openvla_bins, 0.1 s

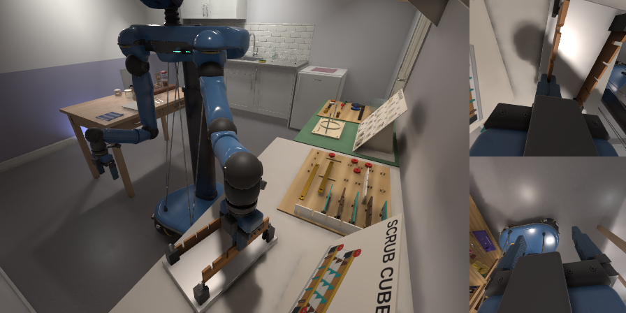R -654 91 1120, -1 85 52, -90 -24 36, 94. L 12 216 544, -2 85 53, -69 -39 61, 5. Base. Camera 1400, 1 -85 -53

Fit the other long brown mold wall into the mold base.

128 128 128 128 128 128 255 128 130 129 127 129 128 1 128 128 128
